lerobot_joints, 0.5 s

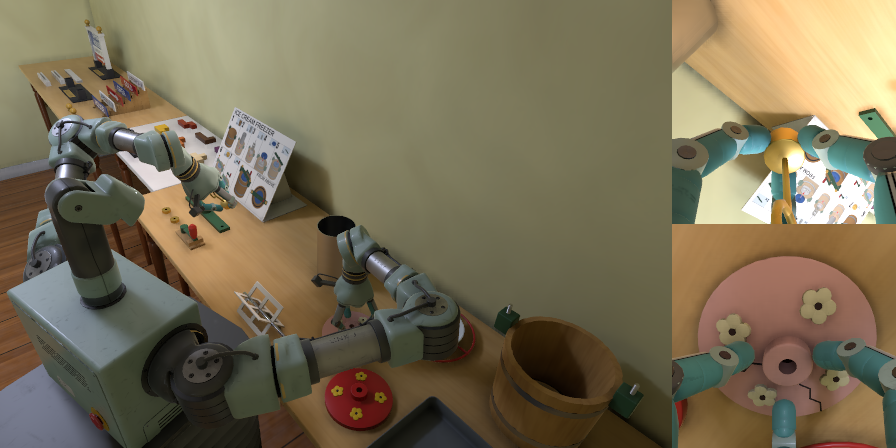R joints 98 43 -99 110 -118 101 -137, 471 -206 49, 0 0 -100, 99 -15 0, 46, tips 0 -31 146, 27 15 146, -27 16 146. L joints 124 49 -92 133 120 -105 91, 455 192 259, 58 -3 -82, -73 44 -53, 23, tips 0 19 146, 16 -9 146, -17 -10 146. Torso joints 255. Base. Camera -204 -610 869, 69 47 -56, 58 -82 2
{"right_j1.pos": 97.5, "right_j2.pos": 43.3, "right_j3.pos": -99.2, "right_j4.pos": 109.5, "right_j5.pos": -117.9, "right_j6.pos": 101.4, "right_j7.pos": -137.5, "right_grip.pos": 33, "right_thumb_x.pos": 0.0, "right_thumb_y.pos": -31.2, "right_thumb_z.pos": 145.9, "right_index_x.pos": 26.7, "right_index_y.pos": 15.4, "right_index_z.pos": 146.1, "right_middle_x.pos": -27.4, "right_middle_y.pos": 15.8, "right_middle_z.pos": 146.2, "left_j1.pos": 124.1, "left_j2.pos": 48.8, "left_j3.pos": -92.2, "left_j4.pos": 132.5, "left_j5.pos": 120.4, "left_j6.pos": -104.8, "left_j7.pos": 90.9, "left_grip.pos": 16, "left_thumb_x.pos": 0.0, "left_thumb_y.pos": 19.4, "left_thumb_z.pos": 146.0, "left_index_x.pos": 16.4, "left_index_y.pos": -9.4, "left_index_z.pos": 145.6, "left_middle_x.pos": -17.2, "left_middle_y.pos": -10.1, "left_middle_z.pos": 145.8, "t1.pos": 255.4, "forward.pos": 0.0, "left.pos": 0.0, "turn_left.pos": 0.0}

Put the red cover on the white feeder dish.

{"right_j1.pos": 102.4, "right_j2.pos": 57.7, "right_j3.pos": -99.3, "right_j4.pos": 125.7, "right_j5.pos": -117.5, "right_j6.pos": 105.3, "right_j7.pos": -134.5, "right_grip.pos": 35, "right_thumb_x.pos": 0.0, "right_thumb_y.pos": -32.6, "right_thumb_z.pos": 146.9, "right_index_x.pos": 27.7, "right_index_y.pos": 15.9, "right_index_z.pos": 146.0, "right_middle_x.pos": -28.3, "right_middle_y.pos": 16.5, "right_middle_z.pos": 146.1, "left_j1.pos": 124.1, "left_j2.pos": 48.8, "left_j3.pos": -92.2, "left_j4.pos": 132.5, "left_j5.pos": 120.4, "left_j6.pos": -104.8, "left_j7.pos": 90.9, "left_grip.pos": 6, "left_thumb_x.pos": 0.0, "left_thumb_y.pos": 13.4, "left_thumb_z.pos": 144.0, "left_index_x.pos": 7.4, "left_index_y.pos": -4.4, "left_index_z.pos": 141.6, "left_middle_x.pos": -8.7, "left_middle_y.pos": -5.1, "left_middle_z.pos": 142.3, "t1.pos": 255.4, "forward.pos": -0.1, "left.pos": -0.2, "turn_left.pos": 0.0}
